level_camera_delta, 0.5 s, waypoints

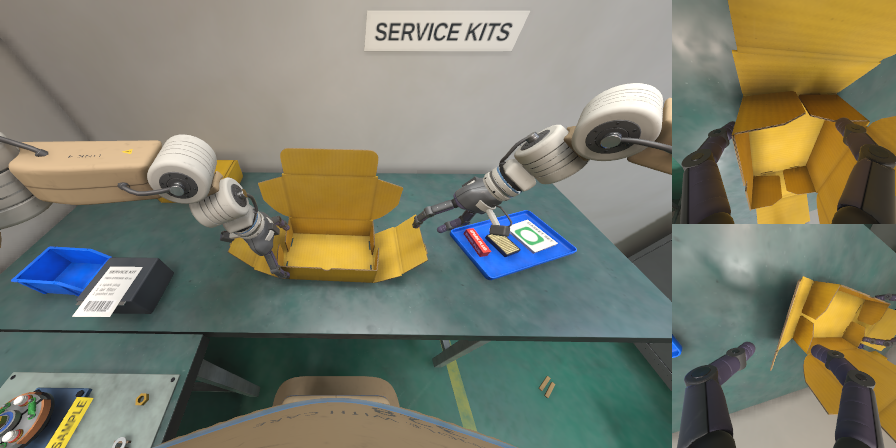R 220 393 344, -47 87 15, -88 -44 -20, 66, tips 0 -42 146, 0 40 147. L -128 469 327, 25 94 25, -10 -23 97, 112, tips 0 68 144, 0 -61 146. Base. Head 0 48. Camera 1333, 0 75 67, 100 0 0

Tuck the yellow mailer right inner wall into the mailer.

R548545489488522522497t500502500i500499500 L500504498497500500485t500493502i500503501 B500500500
